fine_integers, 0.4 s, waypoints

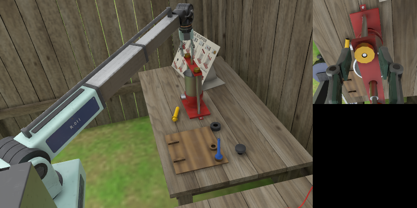R 755 -692 294, 0 0 -100, -16 -99 0, 43. Base. Camera -569 -367 936, 82 -7 -57, -17 -98 -13
75483,-69181,29408,31309,-2575,-1,4302,0,0,0

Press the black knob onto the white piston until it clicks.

70783,-69142,33344,31297,-2711,-3,6999,5,0,0
